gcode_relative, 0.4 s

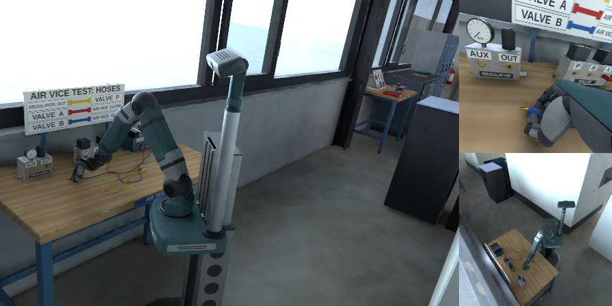R 478 -386 -2, 49 9 -87, 18 -98 0, 2, tips 18 33 106, 18 58 107, 6 44 67. Base. Camera 319 1305 861, -30 -88 -36, -95 27 15

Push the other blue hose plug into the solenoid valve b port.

G91 G1 X-1.0 Y-0.2 Z11.0 A0.0 B0.0 C0.0 S0.5
M100 (middle) 0.1 0.0 -1.9
